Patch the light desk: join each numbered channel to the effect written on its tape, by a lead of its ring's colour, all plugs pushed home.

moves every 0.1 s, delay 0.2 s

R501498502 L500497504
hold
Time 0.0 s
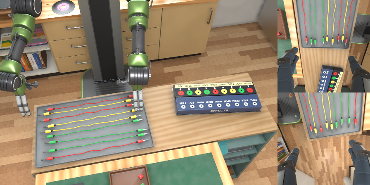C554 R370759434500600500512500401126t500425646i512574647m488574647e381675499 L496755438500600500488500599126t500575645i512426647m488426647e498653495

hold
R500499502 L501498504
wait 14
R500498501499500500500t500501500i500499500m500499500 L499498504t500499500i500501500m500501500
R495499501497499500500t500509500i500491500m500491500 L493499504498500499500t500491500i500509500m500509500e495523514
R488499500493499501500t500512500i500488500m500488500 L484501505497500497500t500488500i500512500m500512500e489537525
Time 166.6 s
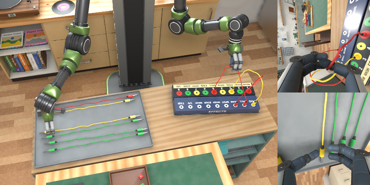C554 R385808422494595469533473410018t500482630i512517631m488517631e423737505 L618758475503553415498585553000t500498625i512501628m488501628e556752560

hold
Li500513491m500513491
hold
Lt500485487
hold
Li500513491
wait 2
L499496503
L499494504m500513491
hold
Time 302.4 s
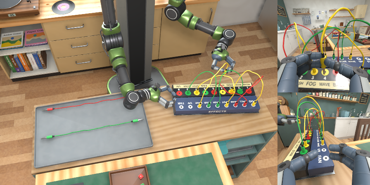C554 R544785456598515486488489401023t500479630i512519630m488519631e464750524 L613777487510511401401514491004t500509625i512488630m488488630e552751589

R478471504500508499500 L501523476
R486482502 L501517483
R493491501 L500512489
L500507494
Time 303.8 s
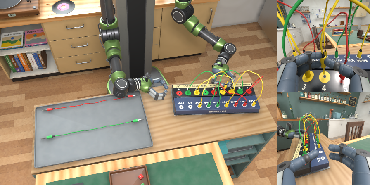C554 R534773457596514475476490403023t500479630i512519630m488519631e459752538 L614789475510511401401514491004t500509625i512488630m488488630e562752583

L499507501
L499505501
hold
L500501500
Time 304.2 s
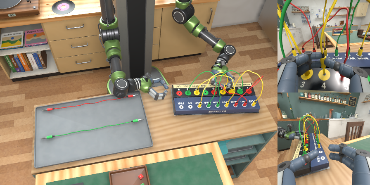C554 R534773457596514475476489403023t500479630i512519630m488519631e459752538 L614792475510511401401514491004t500509625i512488630m488489630e563752582

hold
hold
hold
hold
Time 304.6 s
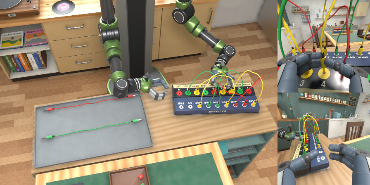C554 R534773457596514475476489403023t500479630i512519630m488519631e459752538 L614793475510511401401514491004t500509625i512488630m488489630e563752582

L500501501
L500504501
L500508501
L499511500
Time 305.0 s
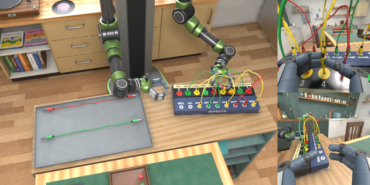C554 R534773457596514475476489403023t500479630i512519630m488519631e459752538 L614793475510511401401514491004t500509625i512488630m488489630e563752582

L499513501
L499515501
L499516501
L498517502
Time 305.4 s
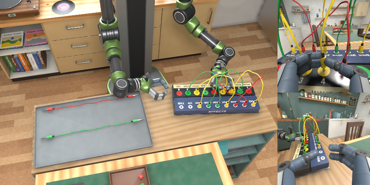C554 R534773457596514475476489403023t500479630i512519630m488519631e459752538 L614796475510511401401514491004t500509625i512488630m488488630e564752581

L498518502
L498516501
hold
L498510502
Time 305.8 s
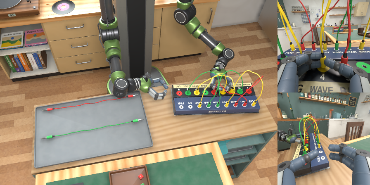C554 R534773457596514475476489403023t500479630i512519630m488519631e459752538 L613799475510510401401515491004t500509625i512488630m488488630e565751580

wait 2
L499507501
L500504501t500489493i500512493m500511493
L500502500t500501501i500502498m500501498
L501500500t500510504i500494500m500493500
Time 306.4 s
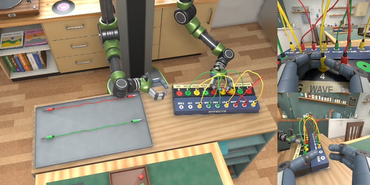C554 R534773458596514475476489403023t500479630i512519630m488519631e459752538 L613799475510510401402515491004t500509625i512487630m488488630e566751580

Lt500511504i500493500m500492500
L500499500t500512504i500493501m500492501
L499498504t500506502m500496501
L499497509t500501500i500499500m500496501
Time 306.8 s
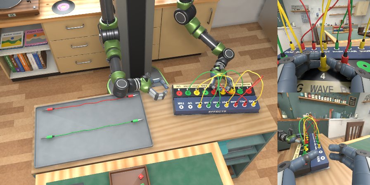C554 R534773457596514475476490403023t500479630i512519630m488519631e459752538 L614799475510511401401514491015t500516628i512484630m488484630e565752580

L498496519
L497495528i500501500m500499500
L496491539m500501500
L495487547m500501500
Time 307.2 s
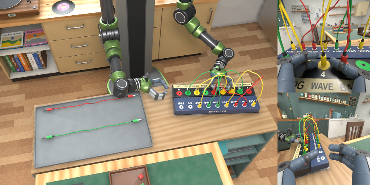C554 R534773457596514475476490403023t500479630i512519630m488519631e459752538 L614799477510511401401514491024t500521630i512480631m488480631e564752581

L494480552
L494472553
L494462551
L495453546
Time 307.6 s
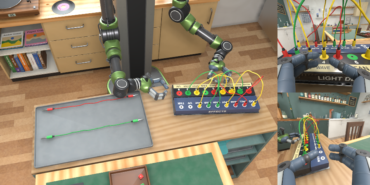C554 R534773457596514475476489403023t500479630i512519630m488519631e459752538 L612796490510511401401514491023t500521629i512481631m488481631e556752587

L496445537
L497439528
L498434517499500500500
L498431510
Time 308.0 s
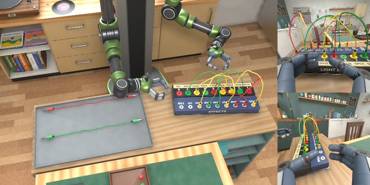C554 R534773457596514475476489403023t500479630i512519630m488519631e459752538 L611783505510511401401514491023t500521629i512481631m488481631e545750590

L499429505
L499429502
L499431501
L499435501
